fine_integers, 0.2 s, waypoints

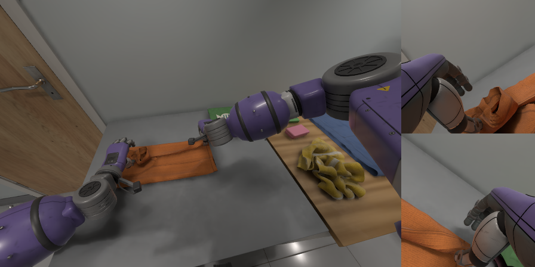R 564 -106 823, 16 0 -99, 99 -1 16, 45, tips 15 17 124, 21 77 125, 4 77 126, -13 77 121. L 521 189 845, 57 -1 -82, -82 0 -57, 49, tips 15 -15 124, 21 -79 125, 4 -79 125, -13 -79 121. Base. Head -11 47. Camera 174 -16 1282, 67 -14 -73, -20 -98 0
56398,-10635,82348,21434,21292,1755,4498,1457,1698,12429,2091,7688,12536,380,7704,12554,-1255,7745,12139,52139,18878,84493,-18685,18782,-5962,4870,1457,-1502,12447,2143,-7856,12535,392,-7888,12534,-1269,-7922,12140,0,0,0,-1995,8207

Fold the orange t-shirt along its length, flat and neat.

56507,-10636,82589,21771,21620,1095,4477,1471,1673,12430,2085,7637,12533,386,7648,12548,-1250,7698,12137,52645,18527,85454,-19494,19615,-4756,5257,1457,-1250,12448,2142,-8011,12535,394,-8033,12534,-1268,-8069,12141,-18,-1,0,-1970,8206
